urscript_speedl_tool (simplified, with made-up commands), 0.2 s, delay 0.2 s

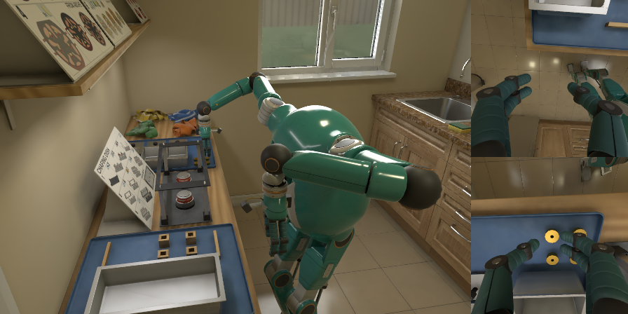R -160 727 1569, 0 100 -1, 17 -1 -99, 32, tips 0 -25 145, 12 25 146, -12 24 146. L 89 576 693, 0 100 -1, -17 1 99, 57, tips 0 38 145, 12 -37 147, -12 -37 147. Base. Camera 775, -1 43 90, 100 1 0

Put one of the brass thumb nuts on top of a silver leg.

right: speedl(in_tool([0.003, 0.004, 0.024, 0.00, 0.00, 0.00]), a=5)
right: rq_move(207)
right: set_thumb([0.000, 0.013, -0.003])
right: set_index([0.000, -0.010, -0.001])
right: set_middle([0.000, -0.008, -0.001])
left: speedl(in_tool([0.000, 0.000, 0.000, 0.00, 0.00, 0.00]), a=5)
left: rq_move(139)
left: set_thumb([0.000, 0.000, 0.000])
left: set_index([0.000, 0.000, 0.000])
left: set_middle([0.000, 0.000, 0.000])
set_base([0.000, 0.000, 0.00])
